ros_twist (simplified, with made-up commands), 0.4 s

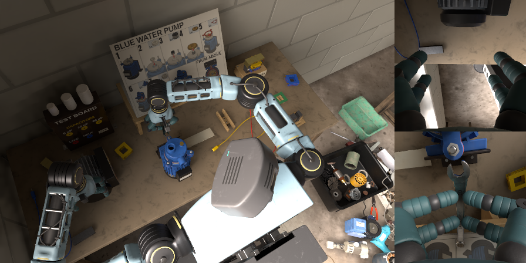R 492 37 970, 0 0 -100, 11 99 0, 4, tips 19 -10 109, 19 10 108, -19 9 108, -19 -9 109. L 341 369 1023, 0 0 -100, -1 -100 0, 86, tips 19 51 131, 19 -51 131, -19 -51 131, -19 51 132. Base. Camera -33 219 2009, 38 -25 -89, -48 -87 4

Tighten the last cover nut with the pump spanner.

right_twist: {linear: {x: 0.002, y: 0.000, z: 0.000}, angular: {x: 0.00, y: 0.00, z: 0.00}}
right_gripper: {position: 0.000}
right_thumb: {thumb_x: 0.000, thumb_y: 0.000, thumb_z: 0.000}
right_index: {index_x: 0.000, index_y: 0.000, index_z: 0.000}
right_middle: {middle_x: 0.000, middle_y: 0.000, middle_z: 0.000}
right_ring: {ring_x: 0.000, ring_y: 0.000, ring_z: 0.000}
left_twist: {linear: {x: 0.000, y: 0.000, z: 0.000}, angular: {x: 0.00, y: 0.00, z: 0.00}}
left_gripper: {position: 0.087}
left_thumb: {thumb_x: 0.000, thumb_y: 0.000, thumb_z: 0.000}
left_index: {index_x: 0.000, index_y: 0.000, index_z: 0.000}
left_middle: {middle_x: 0.000, middle_y: 0.000, middle_z: 0.000}
left_ring: {ring_x: 0.000, ring_y: 0.000, ring_z: 0.000}
cmd_vel: {linear: {x: 0.000, y: 0.000}, angular: {z: 0.000}}
